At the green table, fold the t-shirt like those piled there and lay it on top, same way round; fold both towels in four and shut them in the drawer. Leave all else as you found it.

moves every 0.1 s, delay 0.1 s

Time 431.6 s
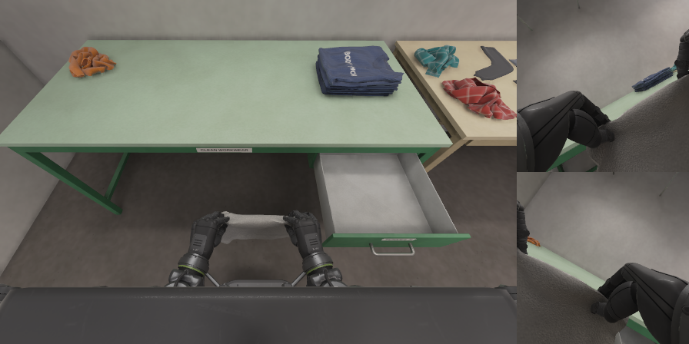C557 R520629296469571564499433574005t513526605i518544606m504543606r489538601l477553591e606603238 L478629295530570564501567426005t512473605i519456606m504457606r490463601l477460592e389600238 E500557

B500439499
R502499499 B500435500
B500432500
B500430500
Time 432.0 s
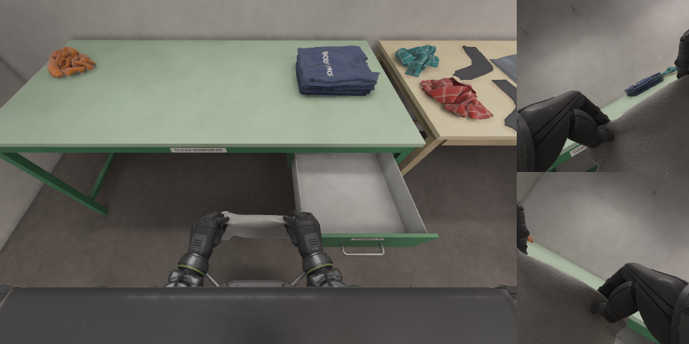C557 R520629296469571564499433574005t513526605i518544606m504543606r489538601l477553591e605603238 L478629295530570564501567426005t512473605i519456606m504457606r490463601l477460592e388600238 E500557

B500429500
B500429500
B500430500
B500431500
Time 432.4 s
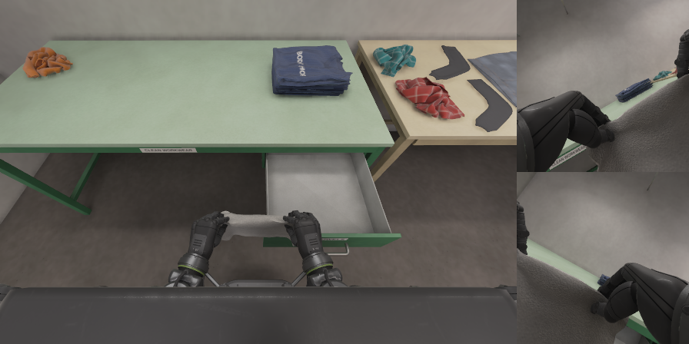C557 R520629296469570564499433574005t513526605i518544606m504543606r489538601l477553591e604603238 L478629295530570564501567426005t512473605i519456606m504457606r490463601l477460592e387600238 E500557

B500433500
B500437500
B500441499
B500446499
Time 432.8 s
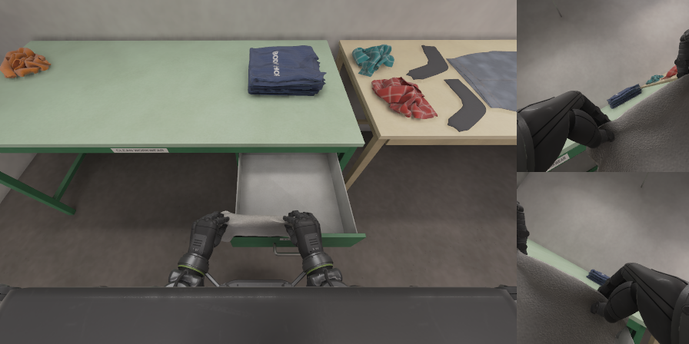C557 R519629296468570564500433574005t513526605i518544606m504543606r489538601l477553591e604603238 L478629295530570564501567426005t512473605i519456606m504457606r490463601l477460592e387600238 E500557

B500451500
B500457500
B500464500
B500471500
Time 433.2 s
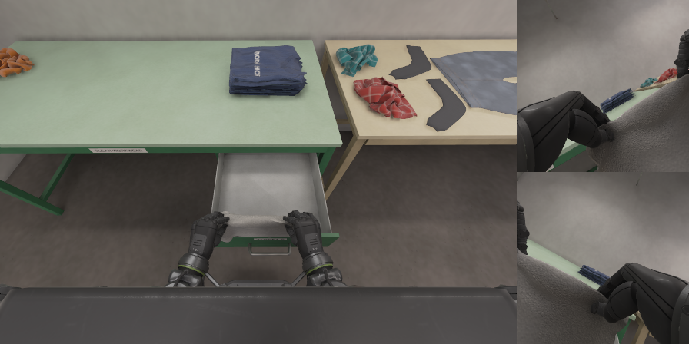C557 R519629296468570564500433574005t513526605i518544606m504543606r489538601l477553591e605603238 L478629295530570564501567426005t512473605i519456606m504457606r490463601l477460592e389600238 E500557

B500478500
B500486500
B500493500
hold
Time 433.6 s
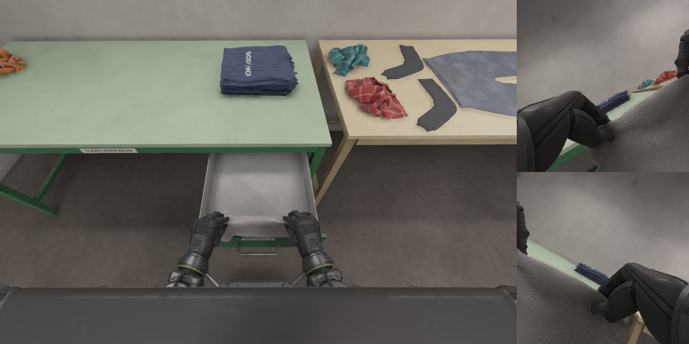C557 R519629296468570564500433574005t513526605i518544606m504543606r489538601l477553591e607603238 L478629295530570564501567426005t512473605i519456606m504457606r490463601l477460592e390600238 E500557

hold
hold
hold
hold
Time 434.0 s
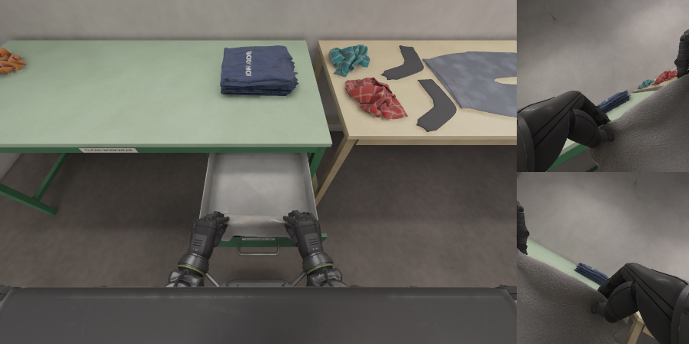C557 R520629296469570564499433574005t513526605i518544606m504543606r489538601l477553591e608603238 L478629295530570564501567426005t512473605i519456606m504457606r490463601l477460592e392600238 E500557

hold
hold
R500495510498500500500 L500495510498500500500
R501491521497500500500 L501491521497500500500
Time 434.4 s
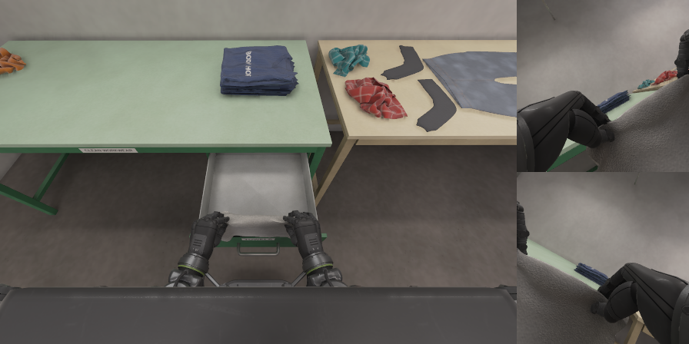C557 R520629296469571564499433574005t513526605i518544606m504543606r489538601l477553591e608603238 L478629295530571564501567426005t512473605i519456606m504457606r490463601l477460592e391600238 E500557

R502488530495500500500 L502489531495500500500
R502489534495500500500 L502489535495500500500
R502490536495500500500 L502490536494500500500
R502492536495500500500 L502491537494500500500
